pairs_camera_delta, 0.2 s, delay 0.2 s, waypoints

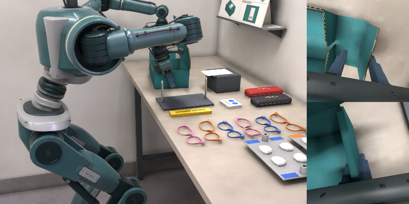R 81 -76 1486, 34 86 37, 10 35 -93, 9. L 47 -249 1736, 2 93 36, -5 -36 93, 47. Base. Camera 484, -1 -93 -36

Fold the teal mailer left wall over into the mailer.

R: position x=+1 y=+8 z=+3 rotation rx=-0.4 ry=+0.0 rz=-1.1 grip=-5 | L: position x=-7 y=-23 z=+93 rotation rx=-0.2 ry=+1.3 rz=+0.6 grip=-27 | base forward=+0 left=+0 turn_left=+0.0
